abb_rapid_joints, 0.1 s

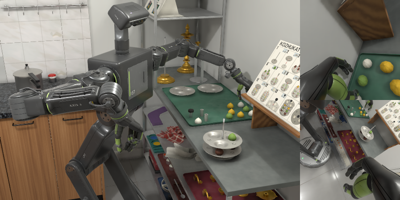R joints 74 100 -61 122 118 -85 -50, 278 -377 224, -7 -22 -97, 26 94 -23, 18, tips 15 31 124, 23 63 126, 6 63 125, -10 40 66, -21 39 60. L joints 71 91 -90 76 102 -33 -20, 427 640 79, 3 10 -99, -100 -4 -3, 48, tips 15 -15 124, 24 -78 125, 7 -78 125, -10 -41 66, -21 -39 59. Torso joints 456. Base. Camera 864 -1191 800, -47 80 -37, 86 50 -1
T_ROB_R: MoveAbsJ [73.9,99.9,-60.7,122.1,118.1,-84.8,-50.0], vmax, fine, tool0;
T_ROB_R: g_MoveTo 17.7;
T_ROB_R: Set_thumb [15.0,30.6,124.4];
T_ROB_R: Set_index [23.3,63.4,125.7];
T_ROB_R: Set_middle [6.1,63.1,125.3];
T_ROB_R: Set_ring [-10.1,40.4,66.0];
T_ROB_R: Set_little [-21.1,39.0,59.7];
T_ROB_L: MoveAbsJ [71.0,91.1,-89.5,76.2,102.1,-33.5,-20.0], vmax, fine, tool0;
T_ROB_L: g_MoveTo 48.2;
T_ROB_L: Set_thumb [15.1,-15.2,124.2];
T_ROB_L: Set_index [23.9,-78.4,125.3];
T_ROB_L: Set_middle [6.6,-78.5,125.1];
T_ROB_L: Set_ring [-9.6,-40.6,65.7];
T_ROB_L: Set_little [-21.4,-39.4,59.1];
Set_torso [456.1];
Set_base [0.0,0.0,0.0];

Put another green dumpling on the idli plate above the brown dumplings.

T_ROB_R: g_MoveTo 17.5;
T_ROB_R: Set_thumb [14.9,31.5,124.4];
T_ROB_R: Set_middle [6.0,62.8,125.1];
T_ROB_R: Set_ring [-10.2,40.7,65.9];
T_ROB_R: Set_little [-20.8,39.0,59.6];
T_ROB_L: MoveAbsJ [70.8,90.8,-89.7,76.3,101.9,-33.0,-19.6], vmax, fine, tool0;
T_ROB_L: Set_thumb [15.2,-15.0,124.2];
T_ROB_L: Set_index [23.9,-77.8,125.3];
T_ROB_L: Set_middle [6.6,-78.5,125.0];
T_ROB_L: Set_ring [-9.6,-40.5,65.3];
T_ROB_L: Set_little [-21.4,-39.4,58.9];
Set_base [0.0,0.1,0.0];
